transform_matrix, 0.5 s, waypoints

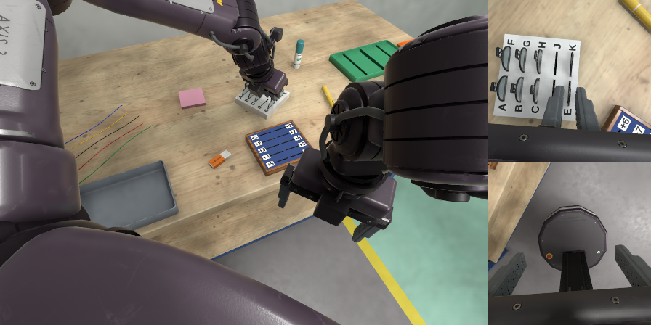R 308 0 165, 0 0 -100, 0 -100 0, 110. L 647 225 68, 49 -9 -87, -18 -98 0, 14. Camera 120 35 528, 51 27 -82, 46 -89 0
right matrix: 1.000 0.001 -0.002 0.308 0.001 -1.000 -0.002 0.000 -0.002 0.002 -1.000 0.165; gripper: 0.110
left matrix: 0.854 -0.185 0.487 0.647 -0.163 -0.983 -0.087 0.225 0.495 -0.005 -0.869 0.068; gripper: 0.014

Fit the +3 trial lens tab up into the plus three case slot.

right matrix: 1.000 0.000 0.000 0.307 0.000 -1.000 -0.001 0.001 0.000 0.001 -1.000 0.164
left matrix: 0.852 -0.176 0.494 0.649 -0.151 -0.984 -0.089 0.224 0.502 0.001 -0.865 0.060; gripper: 0.000
